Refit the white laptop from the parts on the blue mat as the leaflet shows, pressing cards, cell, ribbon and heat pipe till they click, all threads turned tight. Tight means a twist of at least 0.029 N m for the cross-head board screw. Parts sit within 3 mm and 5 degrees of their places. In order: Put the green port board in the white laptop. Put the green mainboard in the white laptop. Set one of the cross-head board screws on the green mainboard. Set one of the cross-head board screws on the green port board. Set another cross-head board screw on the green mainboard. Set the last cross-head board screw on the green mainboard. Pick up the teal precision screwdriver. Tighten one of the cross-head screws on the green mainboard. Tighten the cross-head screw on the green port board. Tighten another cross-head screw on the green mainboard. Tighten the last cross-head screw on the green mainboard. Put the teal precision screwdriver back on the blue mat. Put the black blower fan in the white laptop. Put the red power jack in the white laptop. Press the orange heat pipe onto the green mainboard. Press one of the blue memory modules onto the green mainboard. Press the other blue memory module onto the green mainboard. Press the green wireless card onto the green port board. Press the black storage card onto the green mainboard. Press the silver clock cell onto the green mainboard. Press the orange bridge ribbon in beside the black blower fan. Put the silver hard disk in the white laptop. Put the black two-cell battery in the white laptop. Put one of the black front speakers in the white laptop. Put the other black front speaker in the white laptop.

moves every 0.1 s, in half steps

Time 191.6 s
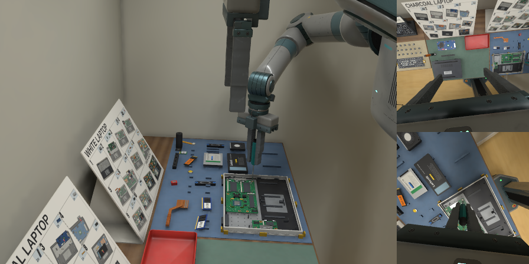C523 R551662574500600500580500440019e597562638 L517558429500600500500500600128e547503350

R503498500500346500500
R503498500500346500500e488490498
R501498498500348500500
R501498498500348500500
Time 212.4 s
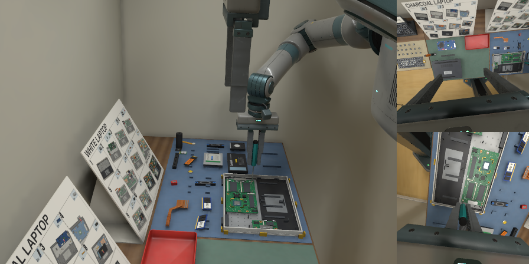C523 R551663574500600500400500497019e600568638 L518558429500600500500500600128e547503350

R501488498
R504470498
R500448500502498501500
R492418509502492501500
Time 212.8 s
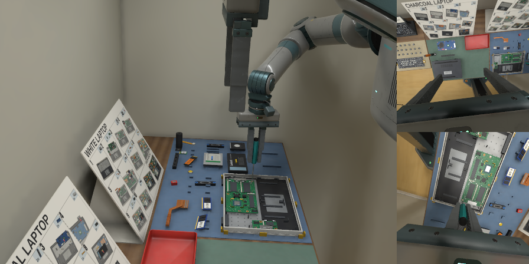C523 R551660574500600500400500490019e600565639 L517558429500600500500500600128e547503350

R477398525500484500500
R451410558501466498500
R419438591501448498500
R396466617500434500500
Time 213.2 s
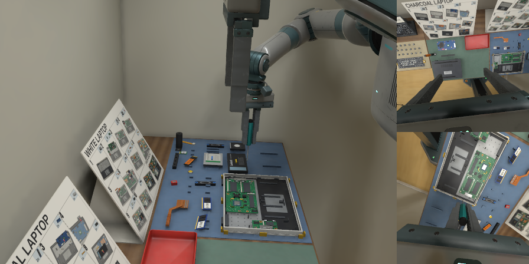C523 R547647580500600500402500479019e602557641 L518558429500600500500500600128e547503350

R387478627500428500500
R383484632502424501500
R383488632502424501500
R383494632502424501500
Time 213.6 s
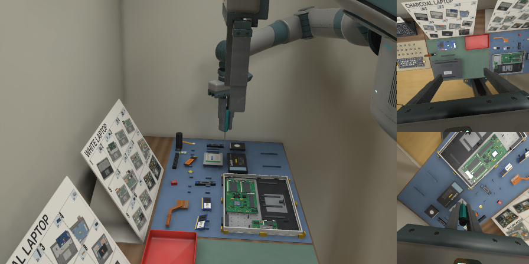C523 R528644600501600499418500443019e600557640 L517558429500600500500500600128e547503350

R385500631502424501500
R385506631503424503500
R383510629503424503500
R390512624503426503500e403530461
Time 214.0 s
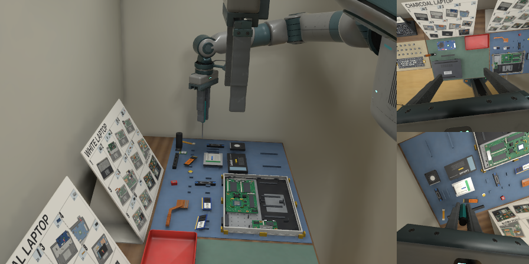C523 R509644621501600499448499415019e589562637 L517558429500600500500500600128e547503350

R397514615503432503500
R413514599503442503500
R429512582503452503500
R453512555504466501500
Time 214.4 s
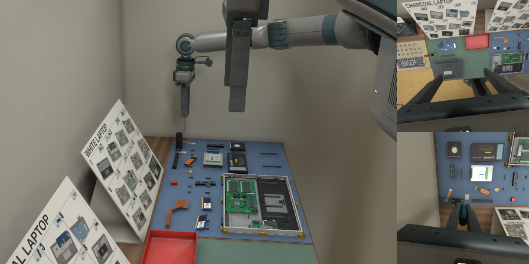C523 R492646639501600498482498402019e575565630 L517558429500600500500500600128e547503350

R472512534504478501500
R487510516
hold
hold
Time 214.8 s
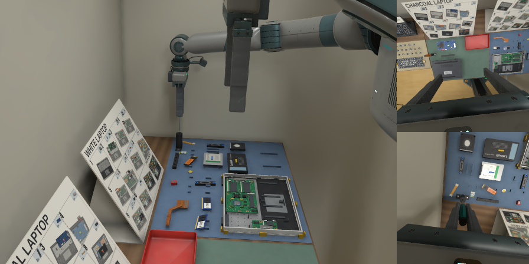C523 R487648645500600499494499400019e569567626 L517558429500600500500500600128e547503350

hold
hold
hold
R503502497
R503506497502498501500
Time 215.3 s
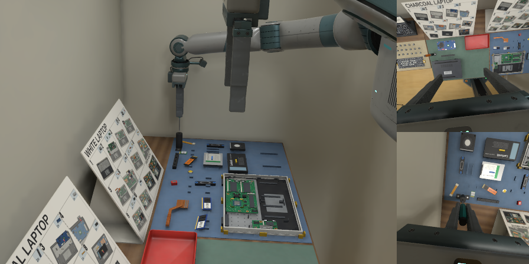C523 R487649645500600500494500400019e569567626 L517558429500600500500500600128e547503350

R503510497
R501512498
R501512498
R501510498
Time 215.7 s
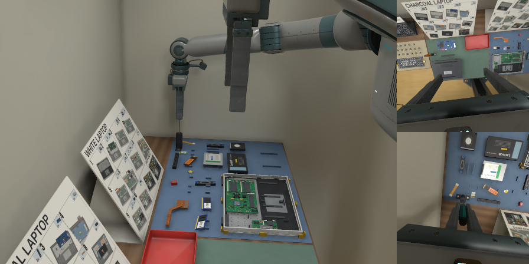C523 R487652645500600500495500400019e569568626 L517558429500600500500500600128e547503350

R503508497
hold
hold
hold
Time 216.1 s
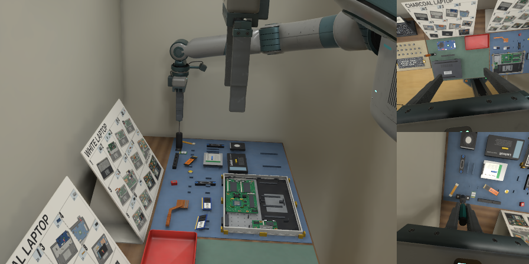C523 R487653645500600500495500400019e569569626 L517558429500600500500500600128e547503350

R503514497
R501532498
R501554498
R501564498
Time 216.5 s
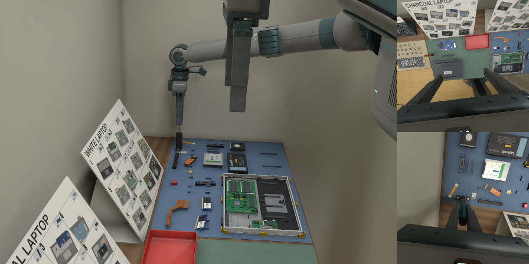C523 R487658645500600500495500400019e568571624 L517558429500600500500500600128e547503350

R503558497
R504544498
R503524497
hold
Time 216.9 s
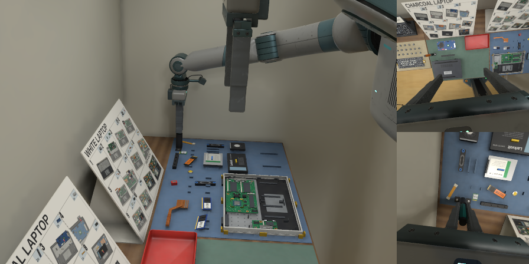C523 R487666645500600500495500400019e566575622 L517558429500600500500500600128e547503350

hold
hold
hold
R504498498500500500513
hold
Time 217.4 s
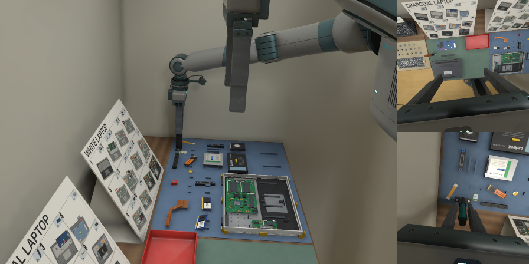C523 R487666645500600500495500400032e566575622 L517558429500600500500500600128e547503350

hold
hold
R503484497
R503464497
R501426498
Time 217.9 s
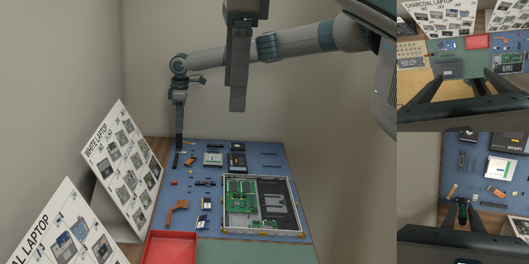C523 R487665645500600500495500400032e567574622 L517558429500600500500500600128e547503350

R501382498e513446526
R518360497500488500500e533434539
R551366497503464500500
R592402497505432497500
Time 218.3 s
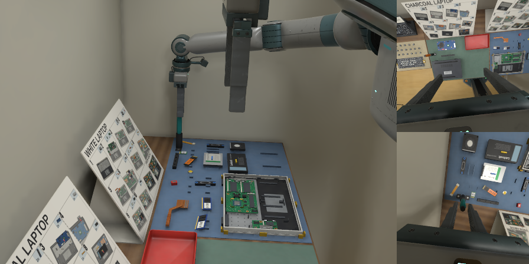C523 R489646645499600501501501400032e573565629 L517558429500600500500500600128e547503350

R629442496507404495500
R652486496508384493500
R663526495508376493500
R660566495508378491535
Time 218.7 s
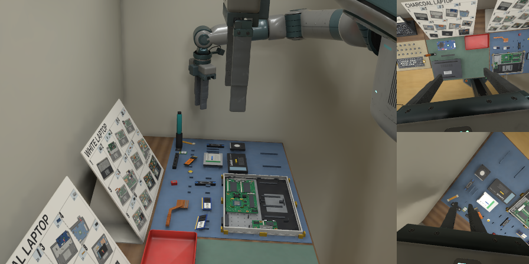C523 R507640645500600506547505412032e594557639 L518558429500600500500500600128e547503350

R649600494506386489500
R633620494504398488500
R620626494503408490500
R603618496505422491500
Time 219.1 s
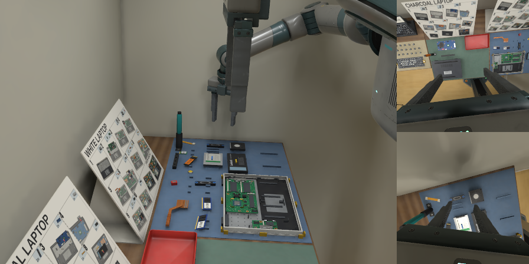C523 R532658645500599510593504462067e608553642 L518558429500600500500500600128e547503350

R589600497503434493500
R567578497504452495500
R545556498503468497500
R524536496
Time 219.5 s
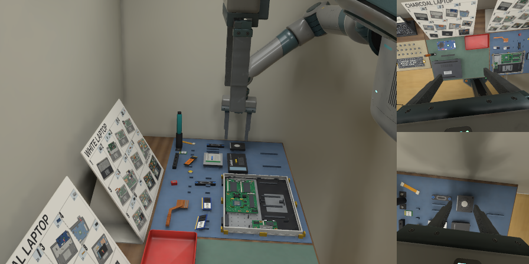C523 R544673645500599512600501493067e611553642 L518558429500600500500500600128e547503350

hold
R504506498
hold
hold
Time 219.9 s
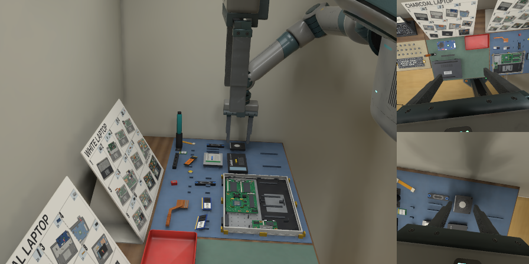C523 R545675645500599512600500496067e611554642 L517558429500600500500500600128e547503350

hold
R501506498
R503514500
R503522500
R502522501
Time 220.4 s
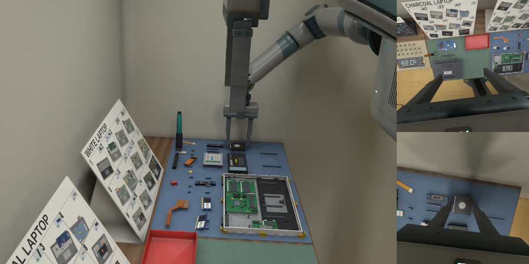C523 R545677645500599512600500495067e610555642 L517558429500600500500500600128e547503350

R501518498
R503512500500500500500
hold
hold
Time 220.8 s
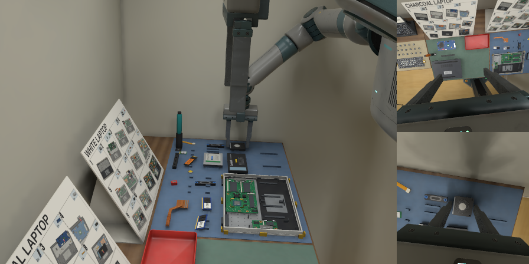C523 R545680646500599512600500495067e609557642 L517558429500600500500500600128e547503350

hold
R501498498500500500489
hold
hold
hold
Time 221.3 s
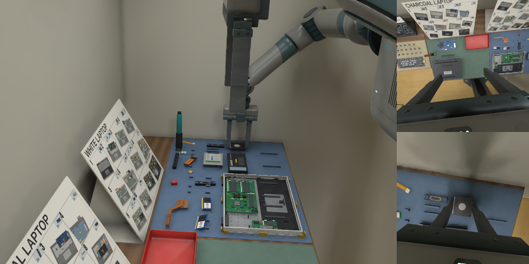C523 R545680646500599512600500495059e609557642 L517558429500600500500500600128e547503350

R501498498500500500496
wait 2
R501478498
R502460491
R499444456
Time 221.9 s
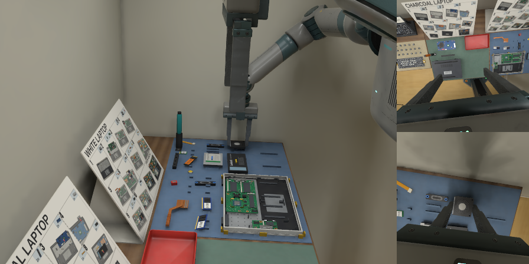C523 R545677645501599512600500495059e610556642 L517558429500600500500500600128e547503350

R496442412
R493454368
R490468343e471516495
R487480331
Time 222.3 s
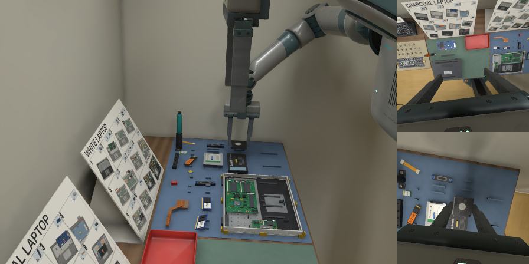C523 R544670625500599513600500495059e610554642 L518558429500600500500500600128e547503350

R488486326
R490488325
R490488325
R488490323
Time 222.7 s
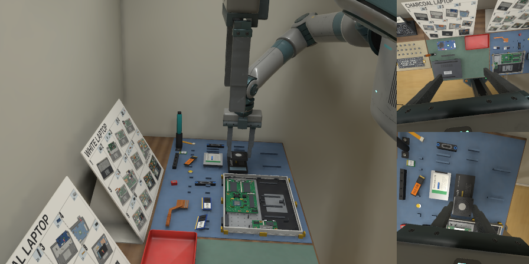C523 R542669601500599512600500495059e601562639 L517558429500600500500500600128e547503350

R489494322
R489498322
R489502322
R488504323
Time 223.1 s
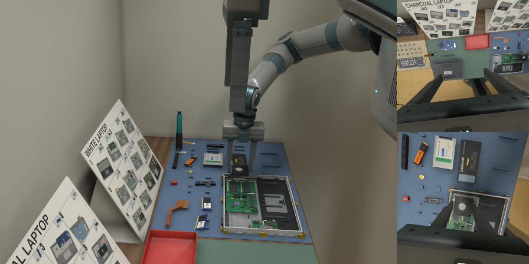C523 R540669569500599512600500495059e586577631 L517558429500600500500500600128e547503350

R491506323e387596401
R490508325
R490510325
R490512328
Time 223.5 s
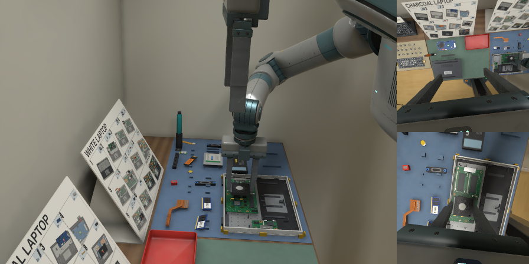C523 R538671541501599512600500495059e569592615 L517558429500600500500500600128e547503350

R492512334
R493512356
R494514383
R496520422
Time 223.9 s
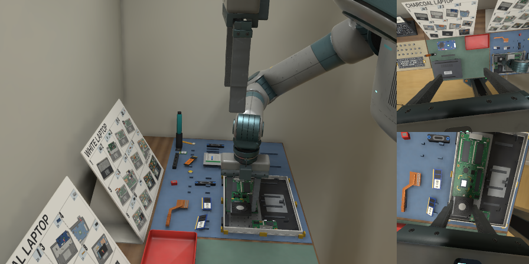C523 R536673519501599513600500495059e557604594 L517558428500600500500500600128e547503350

R498524458
R501520483
hold
hold
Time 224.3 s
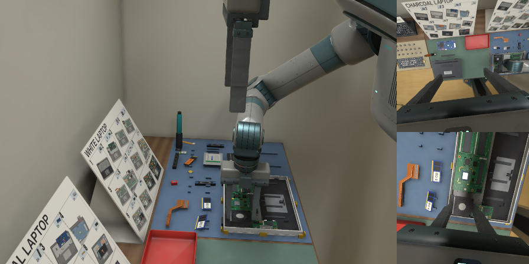C523 R536676515501599512600500495059e555607589 L517558428500600500500500600128e547503350

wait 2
R502498501
hold
R502498504
hold
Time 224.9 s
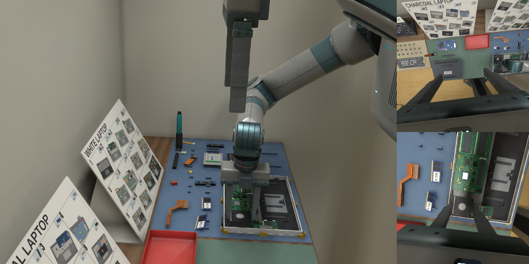C523 R536676515501599512600500495059e555607589 L517558428500600500500500600128e547503350

hold
R502498501
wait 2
R502500501
R502506501500502500500
R502510501
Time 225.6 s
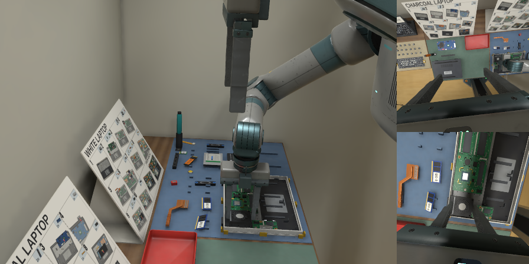C523 R536677516501599512600500495059e556607590 L517558428500600500500500600128e547503350

R502512501
R501510498
R500510500
hold
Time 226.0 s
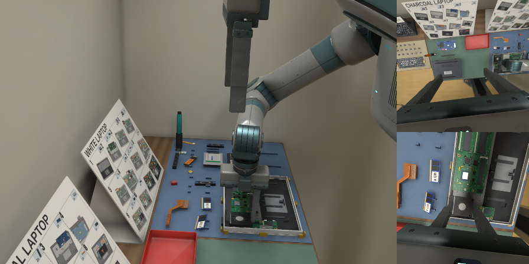C523 R536679515501599512600500495059e556608589 L517558428500600500500500600128e547503350

R502504501
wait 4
R503500500
hold
hold
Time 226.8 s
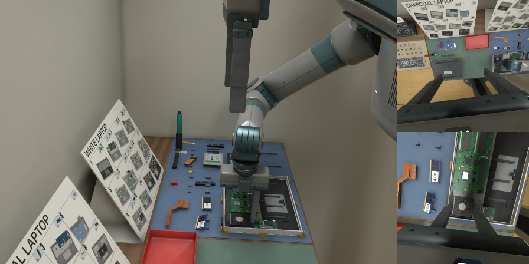C523 R536679515500599512600500495059e556608589 L517558428500600500500500600128e547503350

R503502500500500500510
R503502500500500500505
hold
hold
R502494501
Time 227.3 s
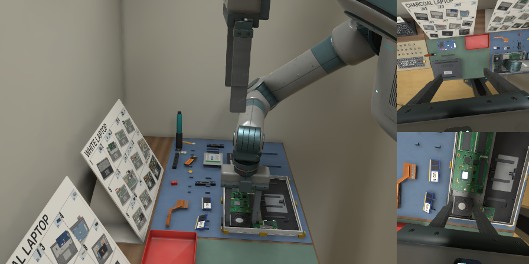C523 R536679515500599512600501495064e556608589 L518558428500600500500500600128e547503350

R502476501
R489460514498498499500
R461450546498494499500
R433454580496490499500
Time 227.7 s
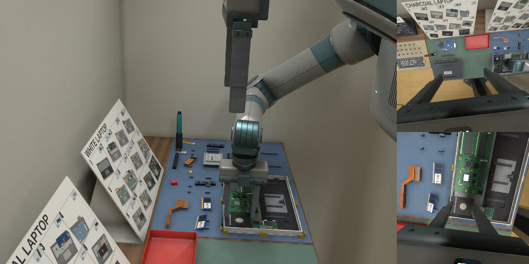C523 R534675517500599512600500496064e555605591 L517558428500600500500500600128e547503350

R408464608494488498500
R395474624491486498470
R388484630491484498500
R386490632492484501500
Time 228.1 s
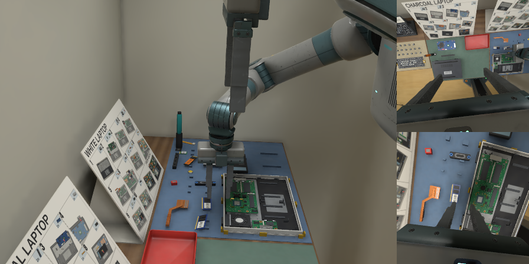C523 R518670535501600508600498503034e557594604 L517558428500600500500500600128e547503350

R386498632492484501500
R388506630492484501500
R392512628493484502500
R399516619493486502500
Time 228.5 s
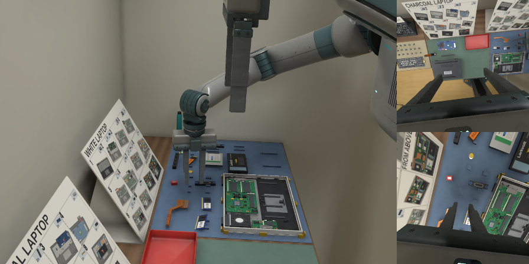C523 R500671556502600503599498512034e559586611 L517558428500600500500500600128e547503350

R412516603495488503500e490480502
R430516580495490503500
R456518552
R477518528
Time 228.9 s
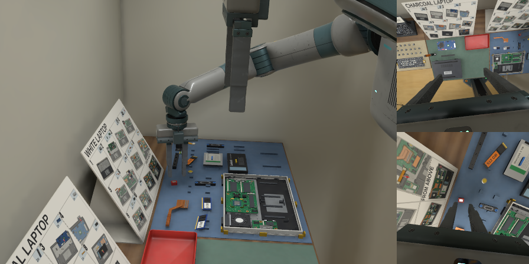C523 R488673570501600500598499518034e558584612 L517558429500600500500500600128e547503350

R491512511
hold
hold
hold
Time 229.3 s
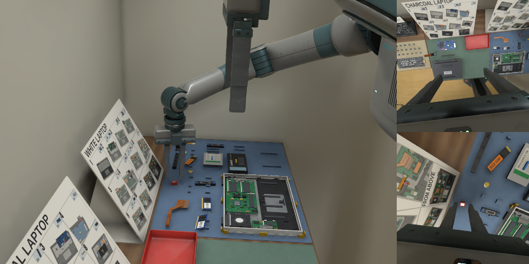C523 R486676572500600500598500519034e558584611 L517558429500600500500500600128e547503350

hold
hold
hold
R503496497
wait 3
R500508500500500500493
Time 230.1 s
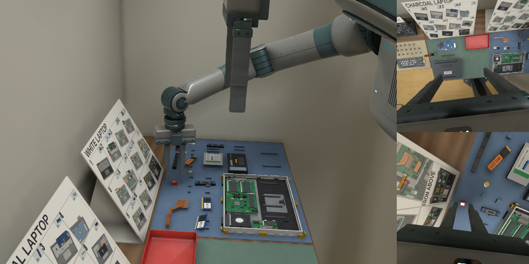C523 R486676572500600500598500519034e558584611 L517558429500600500500500600128e547503350

R498520499
R500528497500498500500
R501528498
R503522500
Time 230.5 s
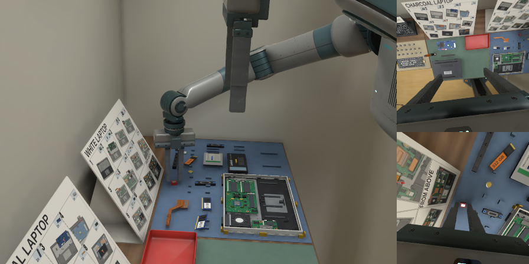C523 R485679572500600500598500519027e558586610 L517558429500600500500500600128e547503350

R503516500
R501508498
hold
hold
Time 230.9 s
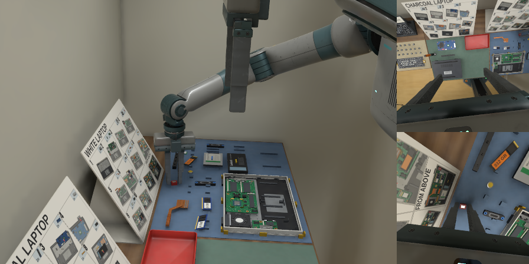C523 R486682572500600500598500519027e558587609 L517558429500600500500500600128e547503350

hold
R501498498500500500488
hold
hold
hold
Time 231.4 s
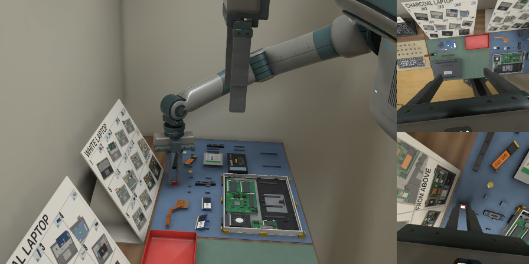C523 R485682571500600500598500519019e557587609 L517558429500600500500500600128e547503350

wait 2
R503476500
R509454502500502500500
R545432508500506500500
R591428514500512500500
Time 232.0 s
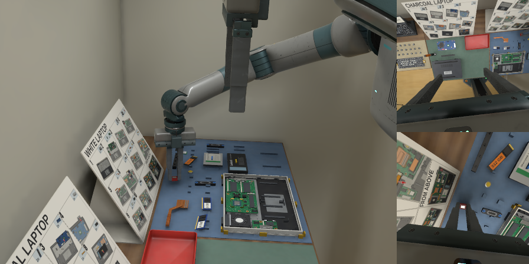C523 R487677572500600500598500518019e559585611 L517558428500600500500500600128e547503350

R638442523500518500500
R667464529498524499500
R681488530498526499500
R680506529497526497500e613458570
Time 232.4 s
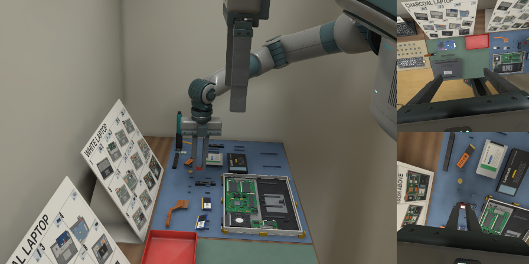C523 R506669575499600500600501509019e576579626 L518558429500600500500500600128e547503350

R660518524498522496500
R633522520498518496500
R591528511500512497500
R553530507
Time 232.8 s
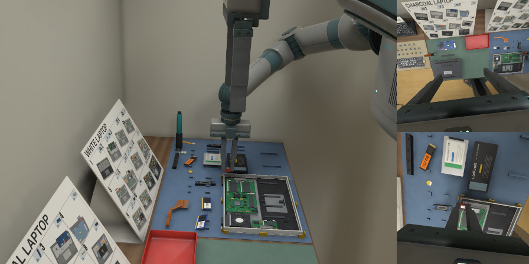C523 R531672580500600500600500497019e590573634 L518558429500600500500500600128e547503350

R524522502
hold
hold
hold
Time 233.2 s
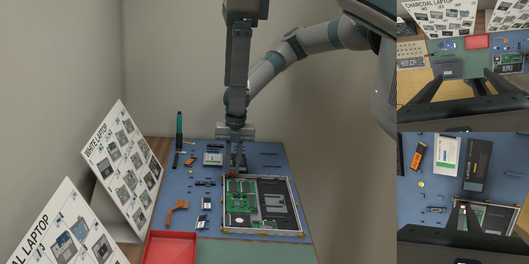C523 R535676580500600500600500495019e591574634 L517558429500600500500500600128e547503350

hold
R503500500
R503504500
R501508498
R501510498
